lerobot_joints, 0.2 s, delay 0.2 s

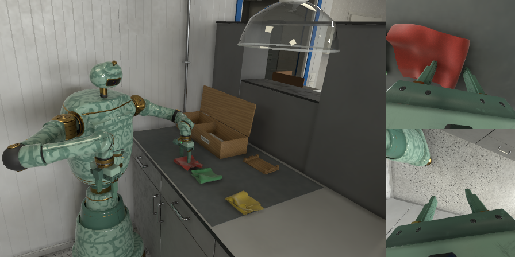R joints 96 69 -78 115 -129 124 -87, 424 -342 1040, -1 0 -100, 100 -1 -1, 68. L joints 52 61 -50 123 -150 120 -104, 402 293 915, 3 -1 -100, -91 42 -3, 63. Torso joints 318. Base. Camera 1125 -976 1644, -44 83 -34, 87 49 5
{"right_j1.pos": 96.1, "right_j2.pos": 69.5, "right_j3.pos": -78.4, "right_j4.pos": 114.5, "right_j5.pos": -129.0, "right_j6.pos": 123.7, "right_j7.pos": -87.2, "right_grip.pos": 62, "left_j1.pos": 51.6, "left_j2.pos": 61.4, "left_j3.pos": -50.1, "left_j4.pos": 122.6, "left_j5.pos": -150.4, "left_j6.pos": 120.0, "left_j7.pos": -103.5, "left_grip.pos": 57, "t1.pos": 318.5, "forward.pos": 0.0, "left.pos": 0.0, "turn_left.pos": 0.0}

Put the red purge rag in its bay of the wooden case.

{"right_j1.pos": 96.2, "right_j2.pos": 69.4, "right_j3.pos": -78.4, "right_j4.pos": 114.5, "right_j5.pos": -129.1, "right_j6.pos": 123.8, "right_j7.pos": -87.2, "right_grip.pos": 62, "left_j1.pos": 51.7, "left_j2.pos": 61.0, "left_j3.pos": -50.3, "left_j4.pos": 122.2, "left_j5.pos": -150.6, "left_j6.pos": 119.8, "left_j7.pos": -103.6, "left_grip.pos": 51, "t1.pos": 318.1, "forward.pos": 0.0, "left.pos": 0.1, "turn_left.pos": 0.0}
